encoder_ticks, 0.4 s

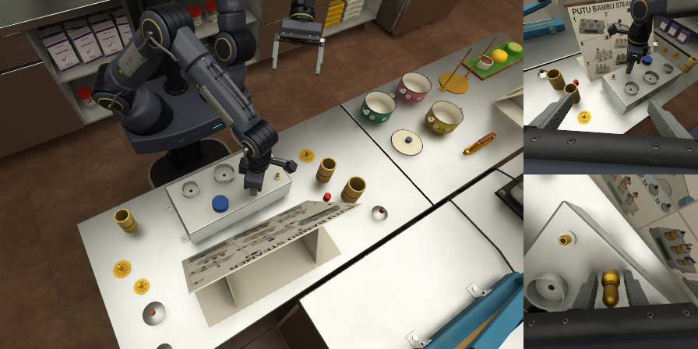R joints -53 56 -41 77 17 65 147, 500 23 107, 0 0 -100, 75 -66 0, 37. L joints 16 -32 -8 126 32 56 100, 323 252 302, 65 -49 -58, -59 -80 1, 110. Torso joints 508. Base. Camera 861 -230 918, -41 31 -86, 52 85 6
1444,2685,1579,2928,2237,2786,3722,37,2234,1689,1953,3479,2415,2691,3184,110,508,0,0,2048

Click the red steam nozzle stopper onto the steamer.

1429,2650,1564,2893,2221,2855,3732,37,2228,1796,2009,3445,2386,2615,3177,70,508,0,0,2048
